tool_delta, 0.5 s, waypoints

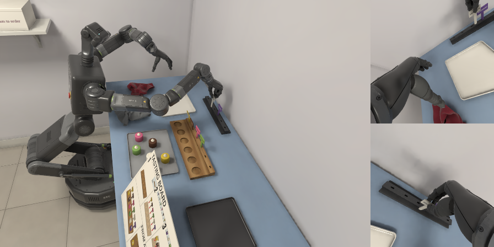R 232 816 1206, 0 100 0, 97 0 26, 0, tips 14 40 124, 24 53 125, 5 53 126, -10 42 56, -22 42 51. L -95 748 1380, 0 100 0, -92 0 -40, 96, tips 15 12 123, 21 -106 124, 4 -106 125, -13 -107 122, -28 -104 102. Base. Camera 1770, 5 66 75, 100 -7 0

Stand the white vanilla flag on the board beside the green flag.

R324432495498500499500t503520491i498491496m500490495r500500500l500500500 L500500500 B500500500
